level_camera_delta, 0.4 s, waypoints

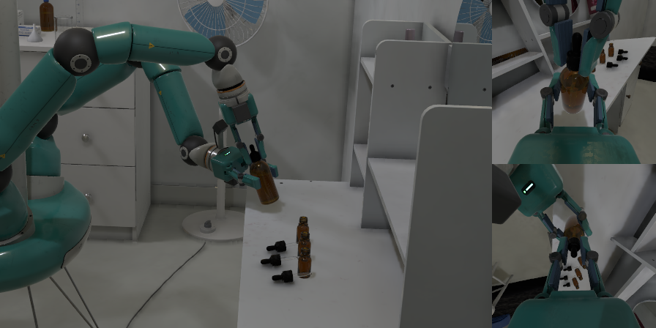R 36 551 1681, 34 94 4, 92 -34 18, 21. L 59 601 1678, 68 -1 -73, -70 28 -66, 43. Camera 685, 1 32 95, 100 -3 0

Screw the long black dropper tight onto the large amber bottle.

R500500500535595505479 L500500500500500500490
